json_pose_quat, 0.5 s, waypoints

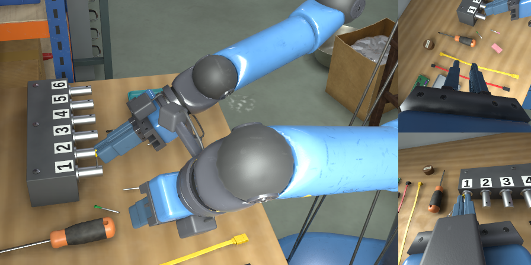R 617 -92 83, 88 2 -47, 3 -100 0, 4. L 614 151 173, 31 -56 -77, -95 -18 -26, 24. Camera 759 638 710, -31 -72 -62, -93 37 4
{"right": {"position": [0.617, -0.092, 0.083], "rotation": [0.008, -0.858, -0.010, -0.514], "gripper": 0.004}, "left": {"position": [0.614, 0.151, 0.173], "rotation": [0.108, 0.696, -0.632, 0.325], "gripper": 0.024}}

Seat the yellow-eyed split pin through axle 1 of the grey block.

{"right": {"position": [0.617, -0.093, 0.069], "rotation": [0.005, -0.906, -0.011, -0.423], "gripper": 0.000}}
